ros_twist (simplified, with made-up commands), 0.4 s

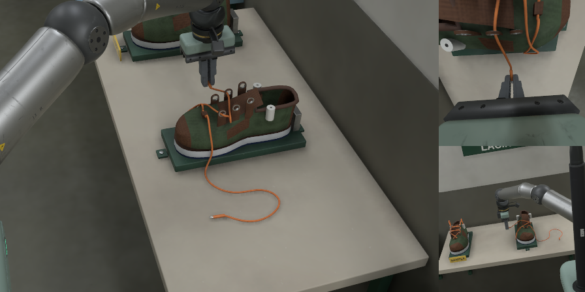R 611 448 104, 5 0 -100, -100 -2 -5, 5. Camera 235 -607 932, 27 68 -68, 95 -32 5

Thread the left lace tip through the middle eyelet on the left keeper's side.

twist: {linear: {x: -0.055, y: 0.178, z: -0.099}, angular: {x: 0.19, y: -0.17, z: 0.00}}
gripper: {position: 0.000}
